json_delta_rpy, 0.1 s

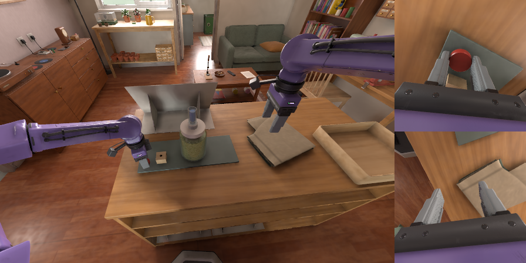R 518 -231 1100, 0 -1 -100, 100 5 0, 64. L 485 249 877, 0 0 -100, 90 44 0, 40. Base. Head 2 46. Camera 131 3 1437, 70 3 -72, 4 -100 0

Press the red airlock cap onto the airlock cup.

{"left": {"position": {"x": -0.3, "y": 0.1, "z": 21.5}, "grip": 0.31}}
